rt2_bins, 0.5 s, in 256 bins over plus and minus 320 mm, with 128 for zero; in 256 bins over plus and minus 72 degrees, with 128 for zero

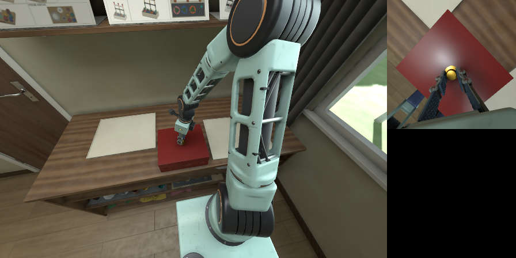R 431 112 134, 9 15 -98, 87 -49 0, 28. Base. Camera -3 121 734, 63 -12 -77, -18 -98 0

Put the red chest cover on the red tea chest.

0 128 128 124 128 128 128 255 128 128 128
